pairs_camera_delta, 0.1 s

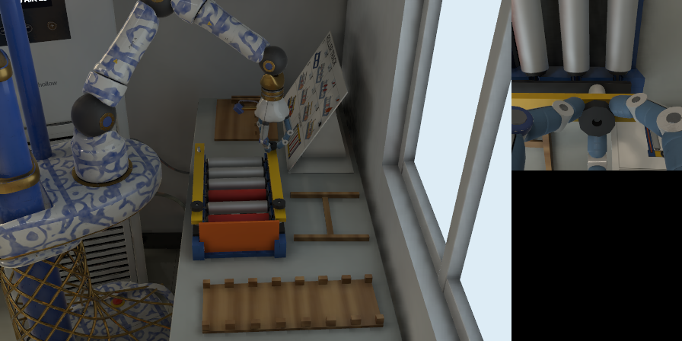R 43 -73 1779, 0 82 57, 44 -51 74, 26, tips 0 -20 146, 19 10 147, -18 11 146. Base. Camera 1071, 0 -82 -57

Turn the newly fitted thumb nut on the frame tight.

position x=+0 y=+1 z=+1 rotation rx=-0.1 ry=+21.8 rz=+15.1 grip=-15 thumb thumb_x=+0 thumb_y=+8 thumb_z=-3 index index_x=-12 index_y=-5 index_z=-5 middle middle_x=+11 middle_y=-8 middle_z=-5 | base forward=+0 left=+0 turn_left=+0.0
